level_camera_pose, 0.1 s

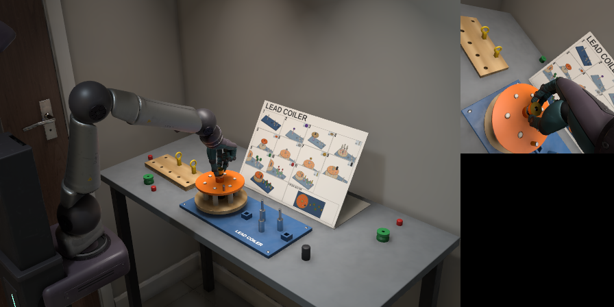R -72 796 1517, -1 100 -1, 41 1 91, 22, tips 15 28 124, 24 65 125, 6 66 125, -10 40 59, -21 39 54. Base. Camera 1733, -2 44 90, 100 5 0
R482699629499600499541501591022t500500500i500500500m500500500r500500500l500500500 B500500500

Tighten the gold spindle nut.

R482699629500600499573501568007t503518495i499491497m500493497r500501499l500500499
